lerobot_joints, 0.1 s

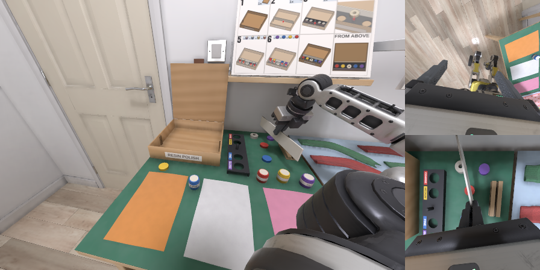R joints 99 119 -81 109 80 -85 26, 261 -613 107, 33 -26 -91, -60 -80 0, 3. L joints -10 145 46 86 147 -110 36, 329 234 378, 0 0 -100, 0 -100 0, 110. Torso joints 272. Base. Head -42 30. Camera 107 -61 370, 64 -58 -50, -67 -74 0
{"right_j1.pos": 98.7, "right_j2.pos": 119.0, "right_j3.pos": -80.7, "right_j4.pos": 109.1, "right_j5.pos": 80.2, "right_j6.pos": -85.1, "right_j7.pos": 25.9, "right_grip.pos": 3, "left_j1.pos": -10.0, "left_j2.pos": 145.4, "left_j3.pos": 46.0, "left_j4.pos": 85.7, "left_j5.pos": 146.9, "left_j6.pos": -110.0, "left_j7.pos": 35.8, "left_grip.pos": 100, "t1.pos": 272.0, "forward.pos": 0.0, "left.pos": 0.0, "turn_left.pos": 0.0, "pan.pos": -42.0, "tilt.pos": 30.0}

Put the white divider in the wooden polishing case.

{"right_j1.pos": 98.5, "right_j2.pos": 116.1, "right_j3.pos": -80.2, "right_j4.pos": 111.7, "right_j5.pos": 83.2, "right_j6.pos": -84.5, "right_j7.pos": 22.8, "right_grip.pos": 0, "left_j1.pos": -10.0, "left_j2.pos": 145.4, "left_j3.pos": 46.0, "left_j4.pos": 85.7, "left_j5.pos": 146.9, "left_j6.pos": -110.0, "left_j7.pos": 35.8, "left_grip.pos": 100, "t1.pos": 272.1, "forward.pos": -0.1, "left.pos": 0.0, "turn_left.pos": 0.0, "pan.pos": -42.0, "tilt.pos": 30.0}
